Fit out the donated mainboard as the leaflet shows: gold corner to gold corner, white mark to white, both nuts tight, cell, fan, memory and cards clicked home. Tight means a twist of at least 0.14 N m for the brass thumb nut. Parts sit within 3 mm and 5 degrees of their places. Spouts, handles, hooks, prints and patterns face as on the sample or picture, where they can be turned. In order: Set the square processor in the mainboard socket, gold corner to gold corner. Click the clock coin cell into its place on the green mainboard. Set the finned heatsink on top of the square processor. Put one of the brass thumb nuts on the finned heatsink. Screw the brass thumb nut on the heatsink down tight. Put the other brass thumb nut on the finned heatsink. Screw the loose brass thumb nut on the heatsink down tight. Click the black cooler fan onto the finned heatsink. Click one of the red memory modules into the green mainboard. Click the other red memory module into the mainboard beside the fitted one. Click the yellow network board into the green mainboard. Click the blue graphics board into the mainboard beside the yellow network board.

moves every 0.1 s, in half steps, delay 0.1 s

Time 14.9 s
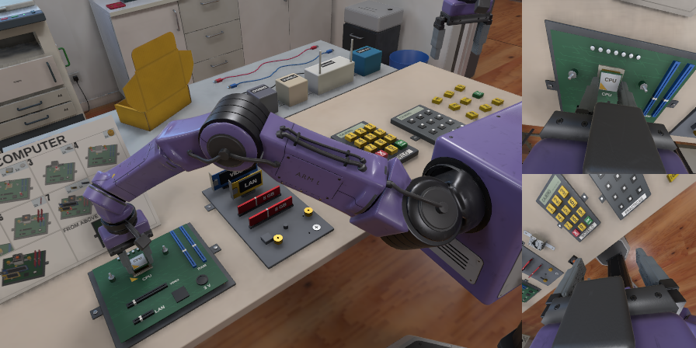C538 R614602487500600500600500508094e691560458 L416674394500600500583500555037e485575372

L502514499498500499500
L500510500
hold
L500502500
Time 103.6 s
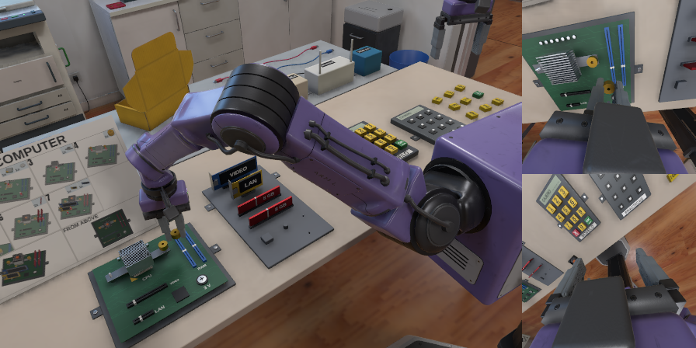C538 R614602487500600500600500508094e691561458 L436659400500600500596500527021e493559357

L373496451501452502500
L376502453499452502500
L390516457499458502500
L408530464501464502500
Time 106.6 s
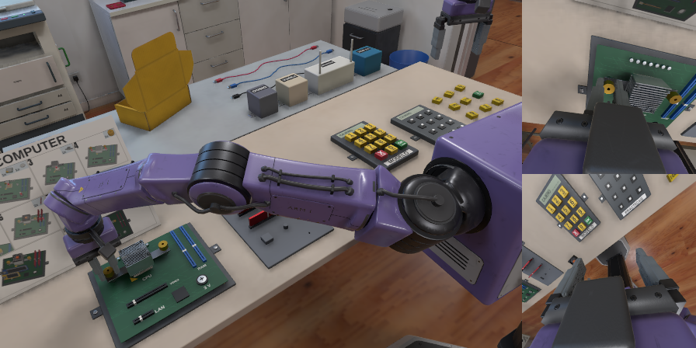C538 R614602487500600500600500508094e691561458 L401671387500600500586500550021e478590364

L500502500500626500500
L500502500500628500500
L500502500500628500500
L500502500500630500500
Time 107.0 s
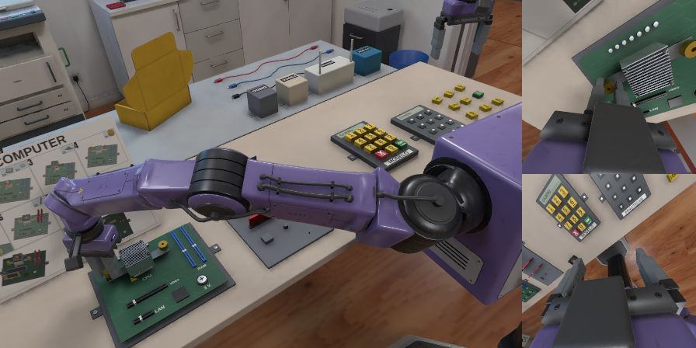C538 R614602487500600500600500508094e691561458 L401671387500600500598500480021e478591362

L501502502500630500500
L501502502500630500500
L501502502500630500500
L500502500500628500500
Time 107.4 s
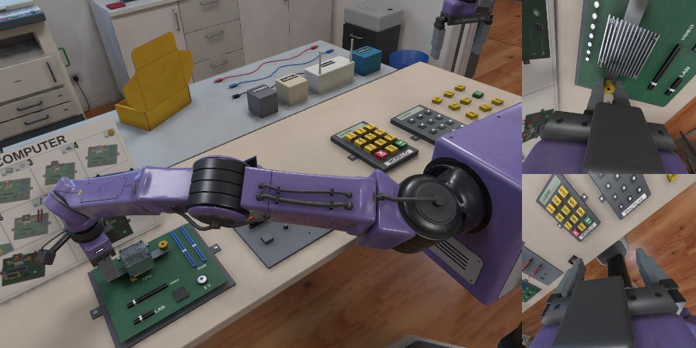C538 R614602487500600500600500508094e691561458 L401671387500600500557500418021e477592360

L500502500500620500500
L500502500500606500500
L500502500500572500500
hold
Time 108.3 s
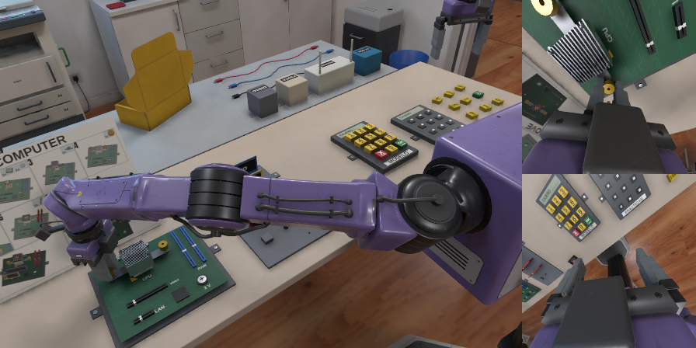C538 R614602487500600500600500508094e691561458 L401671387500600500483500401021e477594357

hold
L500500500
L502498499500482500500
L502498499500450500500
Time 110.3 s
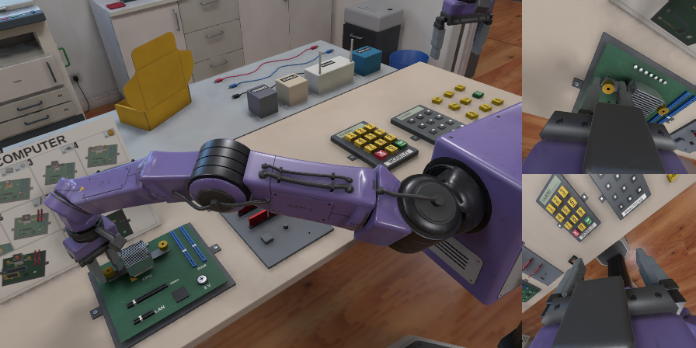C538 R614602487500600500600500508094e691560458 L401671387500600500557500582032e478590366

L500500500500372500500
L500500500500370500500
L500498500500370500500
L500498500500370500500
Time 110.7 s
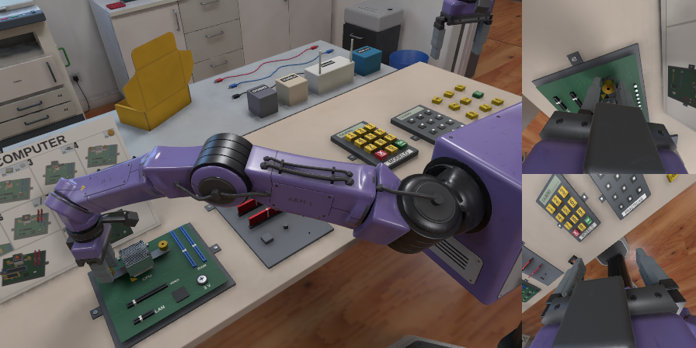C538 R614602487500600500600500508094e691560458 L401671387500600500494500600032e479590369

L502498499500372500500
L500500500500372500500
L499500498500376500500
L500500500501384502500
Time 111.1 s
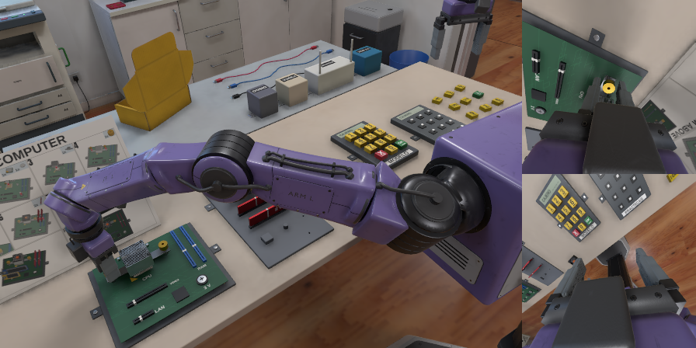C538 R614602487500600500600500508094e691560458 L401671387500600499426501567032e480590371

L500500500501410502500
L500498500500448500500
hold
L500500500
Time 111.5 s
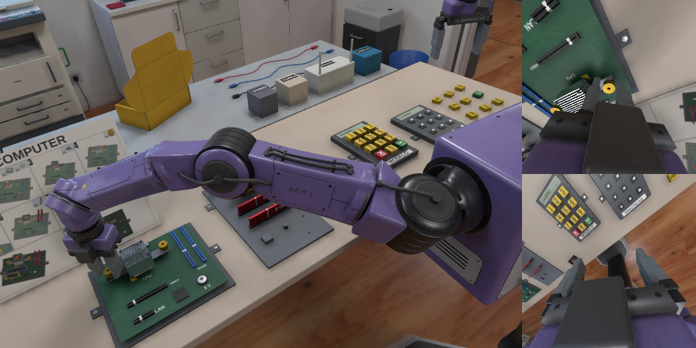C538 R614602487500600500600500508094e691560458 L401671387500600500400500507032e480590373

hold
L500500500500500500500
hold
hold
L500500500500500500484
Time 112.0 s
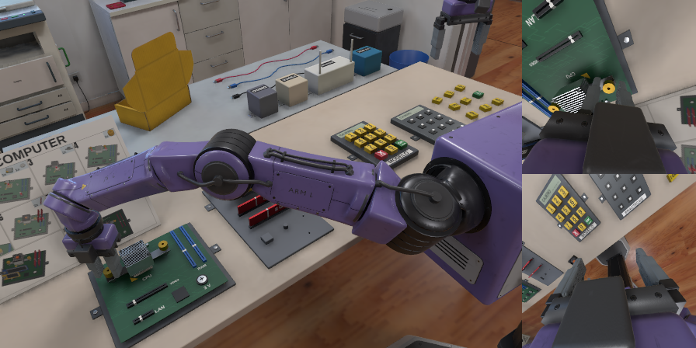C538 R614602487500600500600500508094e691560458 L401671387500600500400500505032e480590373

hold
hold
hold
L502500499500520500500
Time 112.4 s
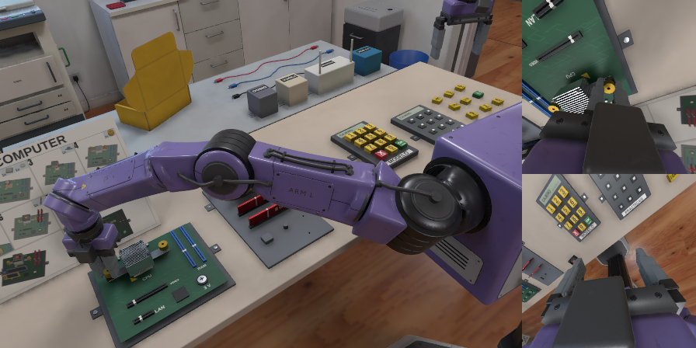C538 R614602487500600500600500508094e691560458 L401671387500600500400500505021e480590373

L502500499500554500494
L500500500500590500500
L500500500500616500500
L500500500500630500500
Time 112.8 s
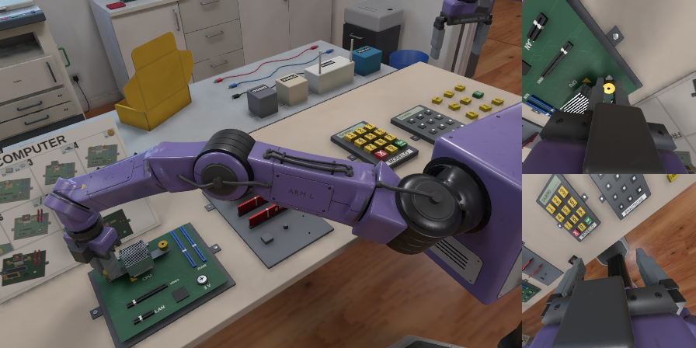C538 R614602487500600500600500508094e691560458 L401671387500600499408500538020e480590372

L500500500500636500500
L500500500500638500500
L500500500500638500500
L500500500500638500500
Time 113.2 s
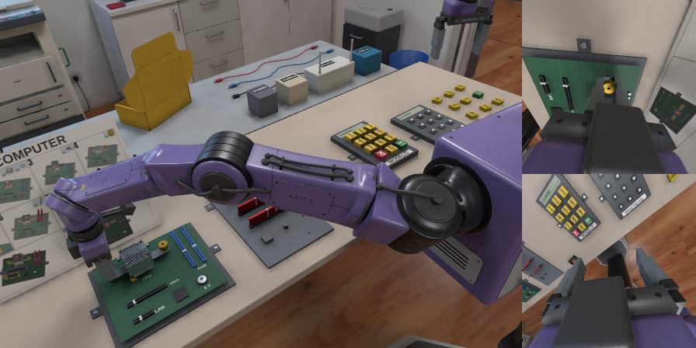C538 R614602487500600500600500508094e691561458 L401671387500600499463500593020e479589370

L500500500500638500500
L500500500500638500500
L500500500500638500500
L501500502500638500500
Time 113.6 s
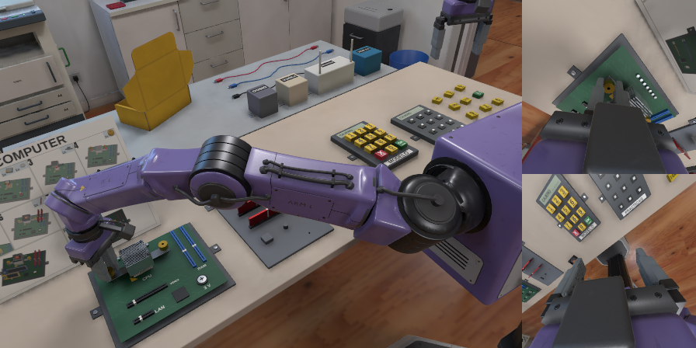C538 R614602487500600500600500508094e691560458 L401671387500600500543500590020e479589367

L501500502500638500500
L501500502499638498500
L501500502499638498500
L501500502500638500500
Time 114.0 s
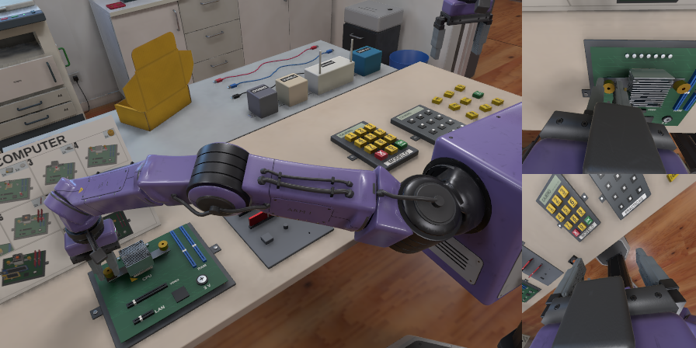C538 R614602487500600500600500508094e691561458 L401671387500600500595500530020e478590363

L501500502500638500500
L501500502500638500500
L501500502500638500500
L502500501499638498500
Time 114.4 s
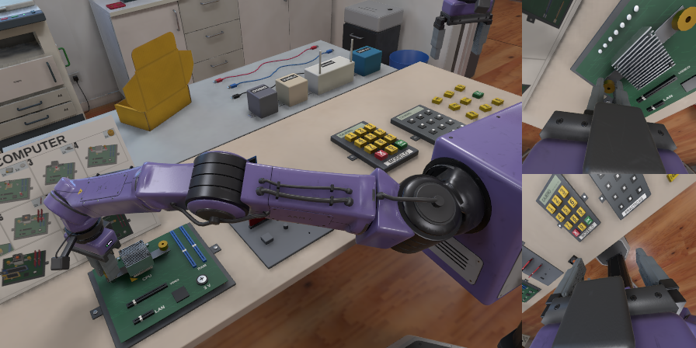C538 R614602487500600500600500508094e691560458 L401671387500600500592500460020e478591361

L502500501499638498500
L502500501499632498500
L502500501499624498500
L502500501500596500500
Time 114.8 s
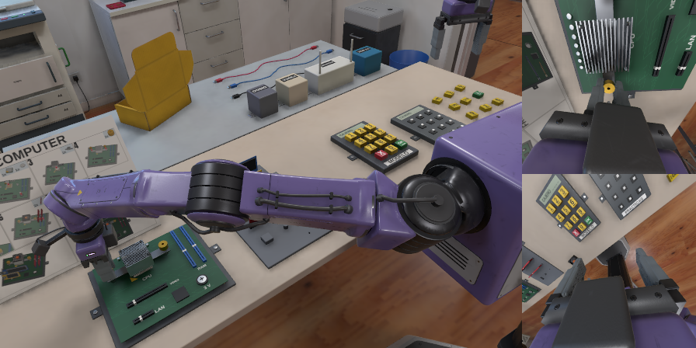C538 R614602487500600500600500508094e691560458 L401671387500600500534500406020e477593359

L502500501500556500500
hold
hold
hold
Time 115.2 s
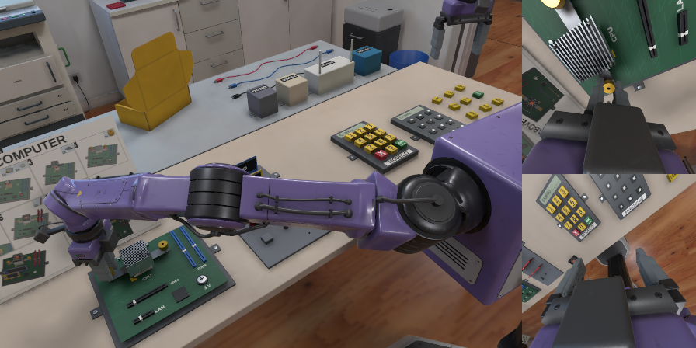C538 R614602487500600500600500508094e691560458 L401671387500600500491500400020e477594358

hold
L502500501499500498512
hold
hold
hold
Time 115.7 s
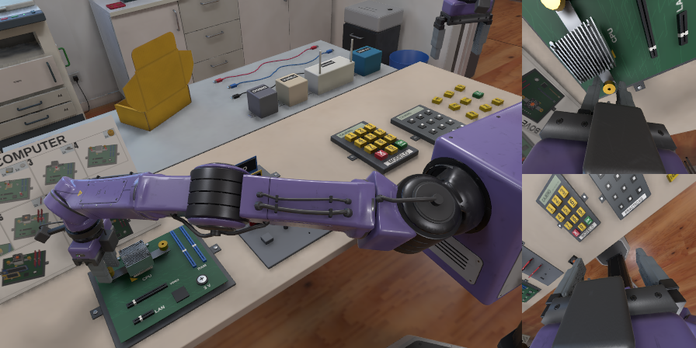C538 R614602487500600500600500508094e691560458 L402671387501600500491500400032e477594358

L499500498500480500500
L499500498501446502500
L500500500501410502500
L501500502500384500500
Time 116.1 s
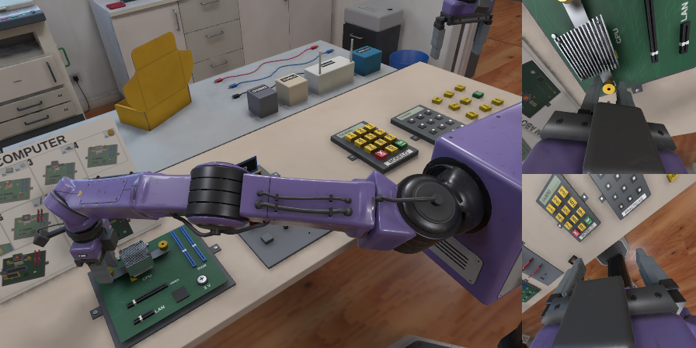C538 R614602487500600500600500508094e691560458 L401671387500600500509500400032e477594358

L500500500500370500500
L500500500500364500500
L499500498500362500500
L502498499500362500500
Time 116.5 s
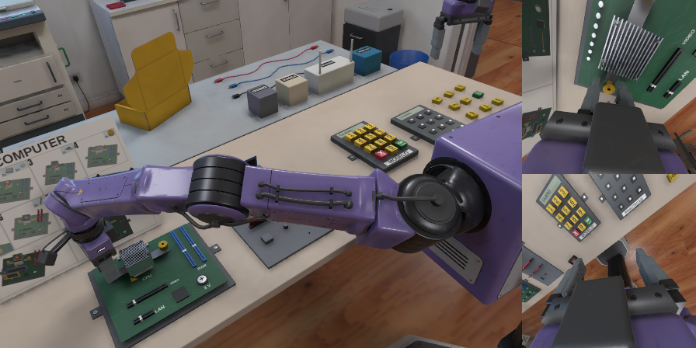C538 R614602487500600500600500508094e691560458 L401671387500600500575500434032e477592360

L500498500500362500500
L501498502500362500500
L500500500500362500500
L500500500500362500500
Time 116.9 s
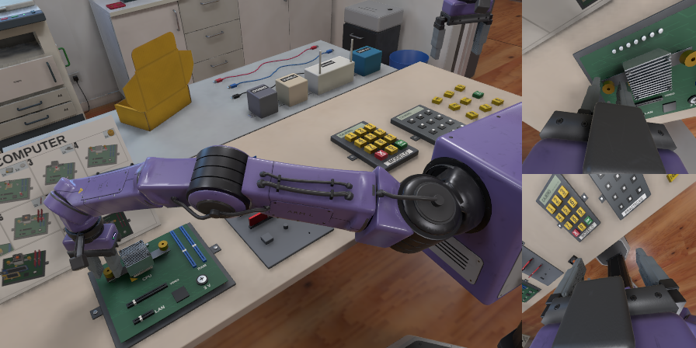C538 R614602487500600500600500508094e691560458 L401671387500600500599500510032e478591363

L502500499500362500500e500496508
L502500499500362500500
L502500499500362500500
L500500500500362500500
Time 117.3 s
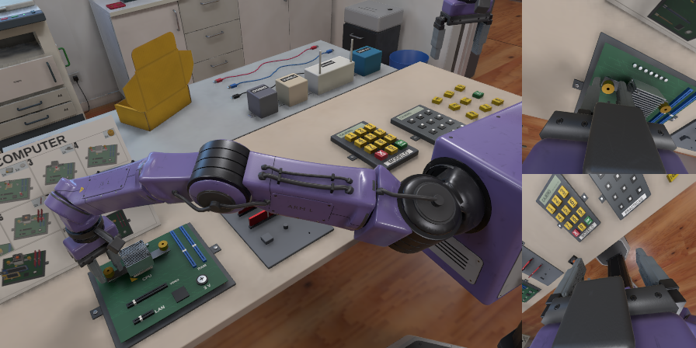C538 R614602487500600500600500508094e691561458 L402671387500600500560500580032e478590365

L500500500500362500500
L500498500500362500500
L499500498500362500500
L500498500500362500500
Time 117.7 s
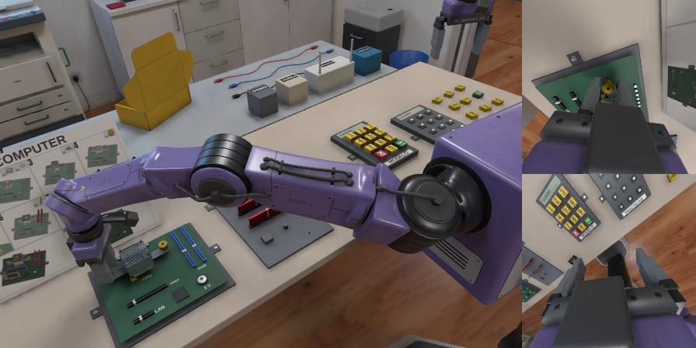C538 R614602487500600500600500508094e691561458 L401671387500600500483500599032e479589368

L500500500500362500500
L500500500500362500500
L500500500500368500500
L500500500500376500500
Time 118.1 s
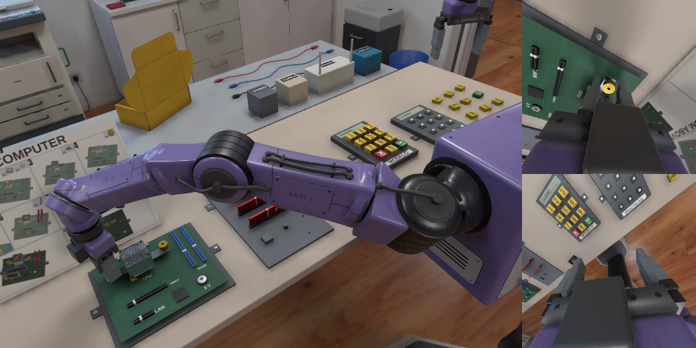C538 R614602487500600500600500508094e691561458 L401671387500600500422500563032e479590371

L500498500500404500500
L500500500500444500500
hold
hold
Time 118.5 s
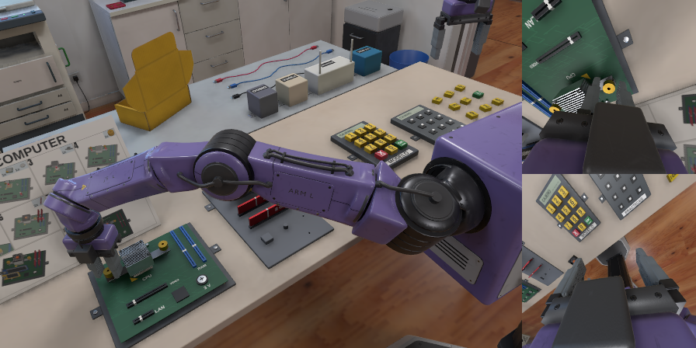C538 R614602487500600500600500508094e691561458 L401671387501600500400501506032e480590373

hold
hold
L500498500500500500483
hold
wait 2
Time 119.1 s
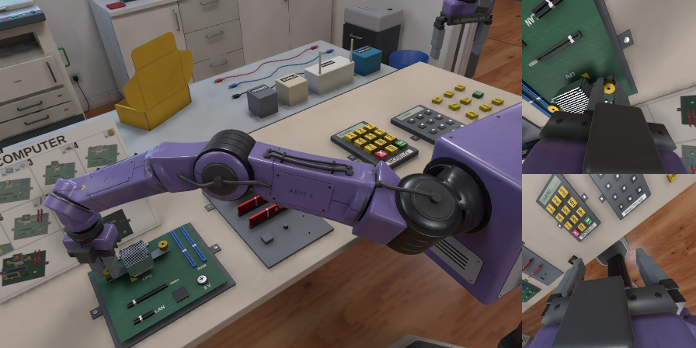C538 R614602487500600500600500508094e691561458 L401671387500600500400500505021e480590373

L502500499500520500500
L502500499500554500494
L502500499500590500500
L500500500500616500500
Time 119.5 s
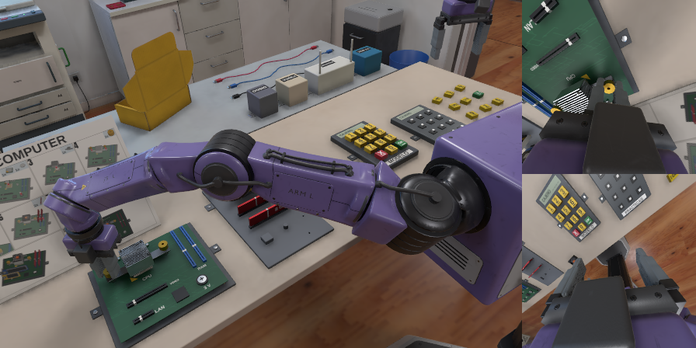C538 R614602487500600500600500508094e691561458 L401671387500600500401500516020e480590373

L500500500500630500500
L500500500500636500500
L500500500500636500500
L500500500502638499500
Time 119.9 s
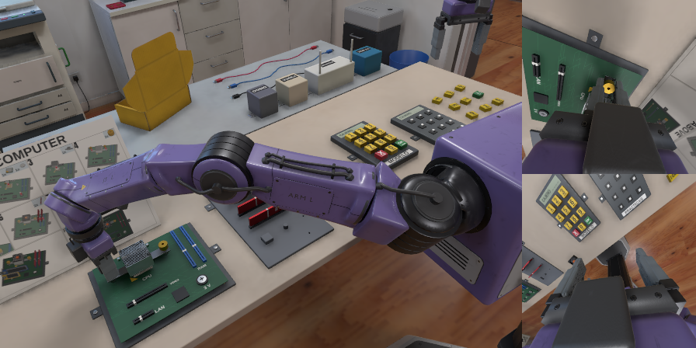C538 R614602487500600500600500508094e691561458 L401671387500600499437501578020e479590370

L500500500502638499500
L500500500502638499500
L500500500500638500500
L500500500500638500500
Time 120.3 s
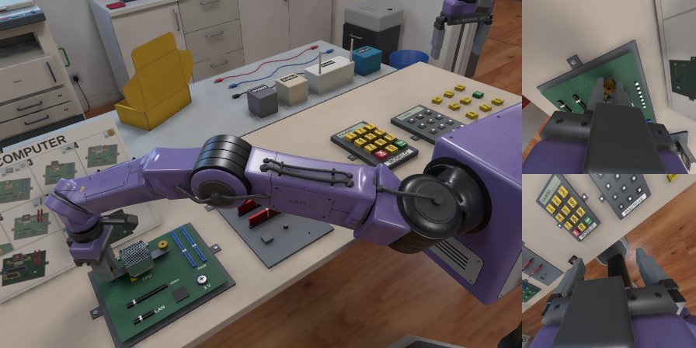C538 R614602487500600500600500508094e691561458 L402671387500600500514500599020e479590367

L501500502500638500500
L501500502500638500500
L501500502502638499500
L501500502500638500500
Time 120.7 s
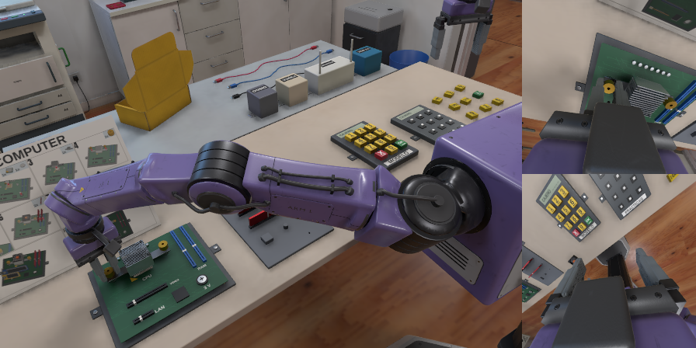C538 R614602487500600500600500508094e691561458 L401671387500600500582500558020e478590364

L501500502500638500500
L501500502500638500500
L501500502499638498500
L501500502499638498500
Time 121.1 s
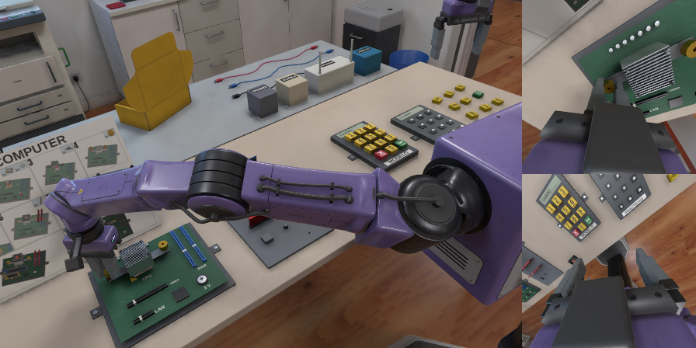C538 R614602487500600500600500508094e691561458 L401671387500600500598500480020e478591361

L502500501499638498500
L502500501502638499500
L502500501501634498500
L502500501499624498500
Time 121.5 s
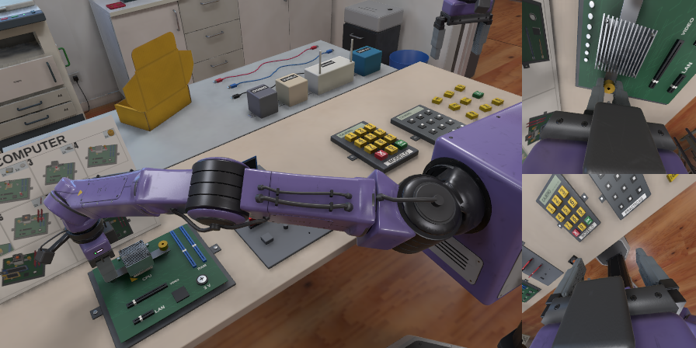C538 R614602487500600500600500508094e691561458 L401671387500600500552500414020e477593359

L502500501500596500500
L502500501500556500500
hold
hold
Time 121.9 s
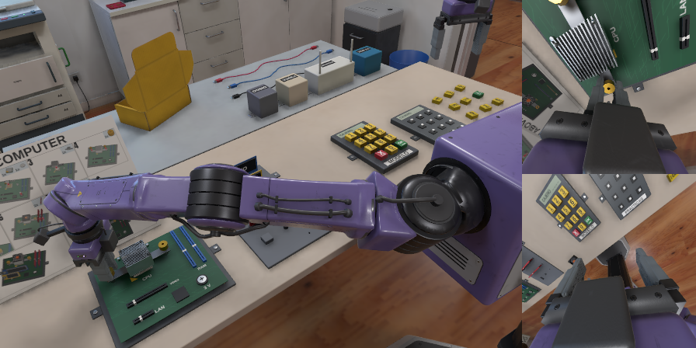C538 R614602487500600500600500508094e691561458 L401671387500600500494500400020e477594358

hold
hold
L502500501500500500512
hold
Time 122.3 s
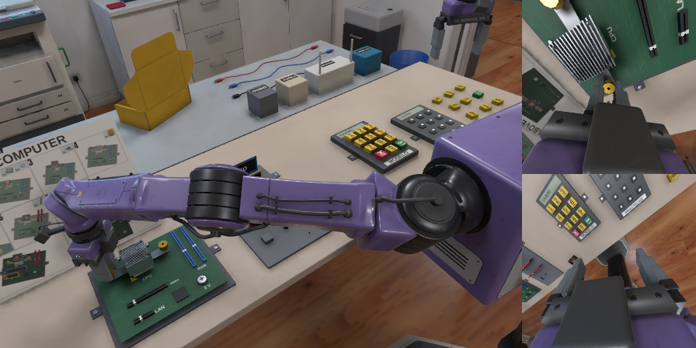C538 R614602487500600500600500508094e691561458 L401671387500600500491500400026e477594358

hold
hold
L499500498500480500500
L500500500500446500500
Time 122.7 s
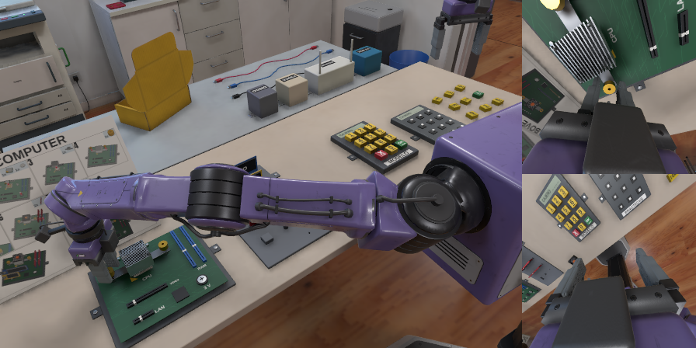C538 R614602487500600500600500508094e691561458 L401671387500600500491500400032e477594358

L500500500500408500500
L502500499500382500500
L500500500500370500500
L500500500500364500500
